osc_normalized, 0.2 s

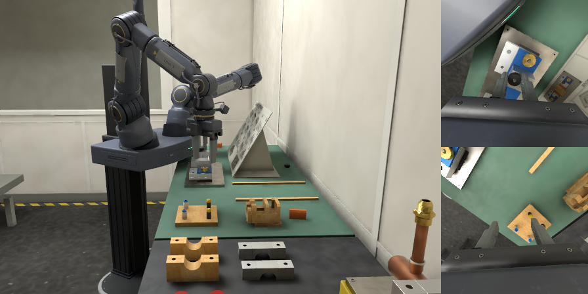R 476 -312 162, 0 0 -100, 97 -22 0, 62. L 267 8 99, 0 0 -100, 63 78 0, 24. Base. Camera 1016 -1212 449, -46 86 -24, 88 47 0

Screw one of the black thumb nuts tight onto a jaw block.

[0.000, 0.000, 0.000, 0.000, 0.000, 0.000, -0.12, 0.003, 0.002, 0.000, -0.002, 0.001, -0.067, 1.00, 0.000, 0.000, 0.000]
